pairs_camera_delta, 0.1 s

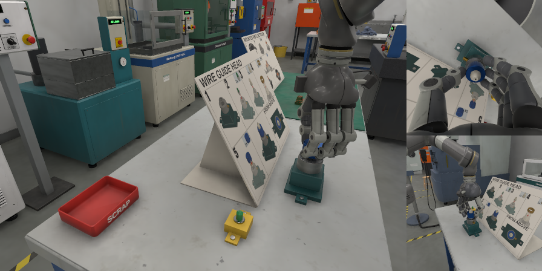R 248 16 565, 0 89 46, 8 46 -88, 41, tips 0 -30 176, 30 27 178, 0 34 179, -30 27 178. Base. Camera 1236, 0 -89 -46

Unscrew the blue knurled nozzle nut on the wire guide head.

position x=+0 y=+0 z=+0 rotation rx=-0.1 ry=-0.3 rz=-0.2 grip=-17 thumb thumb_x=+0 thumb_y=+7 thumb_z=-2 index index_x=+0 index_y=-5 index_z=-1 middle middle_x=+0 middle_y=-12 middle_z=-2 ring ring_x=+0 ring_y=-4 ring_z=-1
